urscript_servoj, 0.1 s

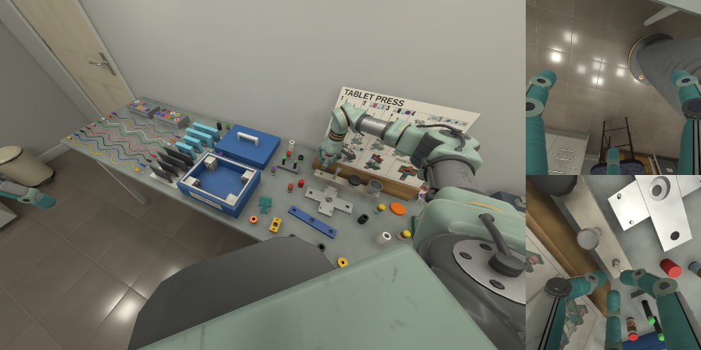R joints 67 58 -79 76 -128 94 93, 516 -456 100, 0 0 -100, 24 97 0, 21, tips 0 -19 147, 16 9 147, -16 9 147. L joints 132 67 -96 122 -111 138 -83, 329 329 451, 0 0 -100, 0 -100 0, 142, tips 0 82 147, 71 -41 147, -71 -41 147. Torso joints 471. Base. Camera 98 -24 680, 59 -20 -78, -31 -95 0
servoj([1.1725, 1.0124, -1.3773, 1.3269, -2.2349, 1.6476, 1.6276]) # right
rq_move(218) # right
set_thumb([0.000, -0.019, 0.147]) # right
set_index([0.016, 0.009, 0.147]) # right
set_middle([-0.016, 0.009, 0.147]) # right
servoj([2.2989, 1.1643, -1.6772, 2.1309, -1.9316, 2.4097, -1.4454]) # left
rq_move(0) # left
set_thumb([0.000, 0.082, 0.147]) # left
set_index([0.071, -0.041, 0.147]) # left
set_middle([-0.071, -0.041, 0.147]) # left
set_torso([0.471])
set_base([0.000, 0.000, 0.0000])

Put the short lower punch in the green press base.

servoj([1.1639, 1.0252, -1.3744, 1.3607, -2.2383, 1.6473, 1.6546]) # right
set_base([0.000, 0.000, 0.0003])
